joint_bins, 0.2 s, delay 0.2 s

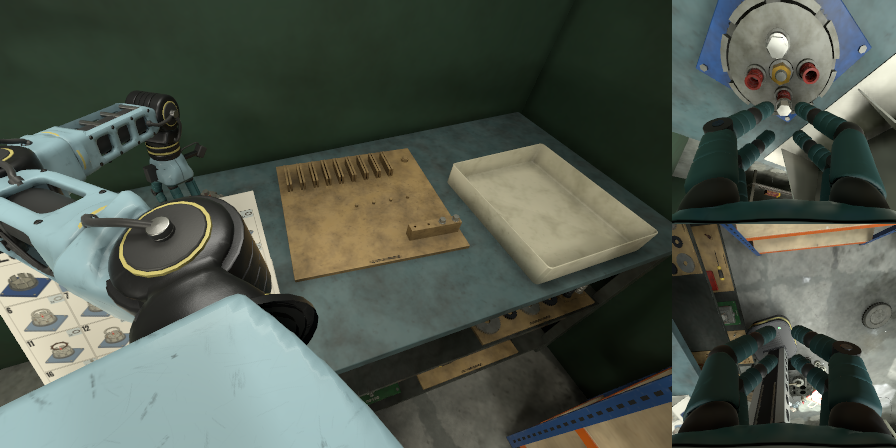R joints 94 64 -83 113 -84 99 -23, 434 -259 274, 0 0 -100, -30 -95 0, 15, tips 19 -16 131, 19 15 131, -19 16 131, -19 -16 131. L joints 96 131 -106 81 -95 88 -113, 54 681 121, -16 -10 -98, 43 -90 3, 20, tips 18 19 131, 19 -18 131, -19 -18 131, -19 18 131. Torso joints 740. Base. Head 58 49. Camera 92 68 638, 34 56 -75, 85 -52 0

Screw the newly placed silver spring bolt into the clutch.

128 128 128 128 128 129 128 34 128 128 128 128 128 128 128 128 128 128 128 128 133 134 131 129 135 124 213 46 128 128 128 128 128 128 128 128 128 128 128 128 127 128 128 128 128 128
